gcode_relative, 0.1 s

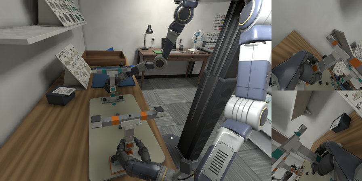R 506 -175 912, 0 100 0, 100 0 -1, 30, tips 14 24 124, 21 68 125, 3 69 125, -13 64 121, -27 65 109. L 491 242 913, 9 -100 -2, -100 -9 1, 30, tips 14 -26 124, 21 -70 126, 4 -71 125, -13 -68 122, -27 -67 109. Base. Camera 566 520 1298, -26 -82 -51, -96 27 5

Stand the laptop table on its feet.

T1 G91 G1 X-0.1 Y0.2 Z4.0 A0.0 B0.0 C0.0 S14.6
T1 M100 (thumb) 0.5 3.9 -2.0
T1 M100 (index) 0.0 -1.1 -1.0
T2 G91 G1 X0.2 Y0.1 Z3.9 A0.0 B0.0 C0.0 S14.6
T2 M100 (thumb) 0.5 -3.4 -2.0
T2 M100 (index) -0.2 1.4 -1.0
